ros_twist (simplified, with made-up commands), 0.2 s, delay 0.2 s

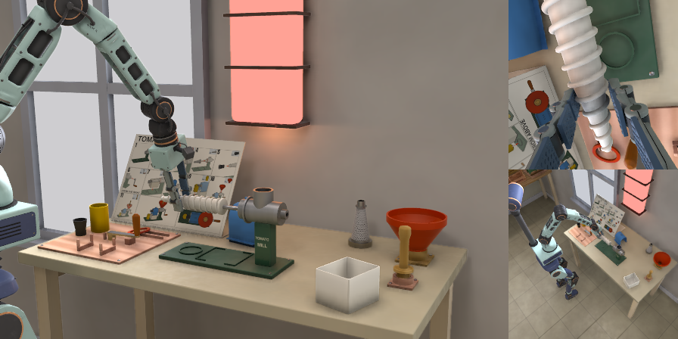R 519 -171 151, 34 3 -94, -94 -9 -34, 37. Base. Camera -775 -1268 573, 82 54 -20, 55 -83 -1

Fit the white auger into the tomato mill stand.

twist: {linear: {x: 0.008, y: -0.090, z: -0.001}, angular: {x: 0.00, y: 0.00, z: 0.00}}
gripper: {position: 0.019}
cmd_vel: {linear: {x: 0.000, y: 0.000}, angular: {z: 0.00}}
